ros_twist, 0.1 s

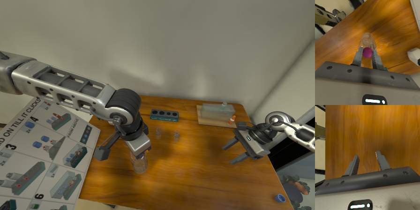R 362 -276 61, -16 48 -86, 98 17 -8, 50. L 304 85 170, 1 -1 -100, 74 68 0, 27. Base. Camera 122 5 568, 71 4 -71, 6 -100 0

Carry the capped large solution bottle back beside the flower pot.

right_twist: {linear: {x: 0.039, y: -0.258, z: 0.014}, angular: {x: -0.98, y: -0.22, z: -0.28}}
right_gripper: {position: 0.047}
left_twist: {linear: {x: -0.021, y: 0.238, z: -0.004}, angular: {x: 0.00, y: 0.00, z: 0.00}}
left_gripper: {position: 0.000}
cmd_vel: {linear: {x: 0.000, y: 0.000}, angular: {z: 0.00}}
